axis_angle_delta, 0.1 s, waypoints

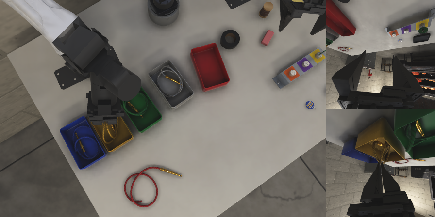R 254 -308 73, 55 -42 -72, 38 90 -23, 4. L 290 224 169, 51 -33 -80, 57 82 3, 75. Camera 418 -210 720, -18 8 -98, 46 89 -1

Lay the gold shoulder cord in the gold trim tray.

right position: -0.8 -0.2 -3.8; rotation: -0.71 -0.70 0.06 0.5; gripper: 1.5
left position: 0.0 0.0 0.1; rotation: -0.14 -0.72 -0.68 1.0
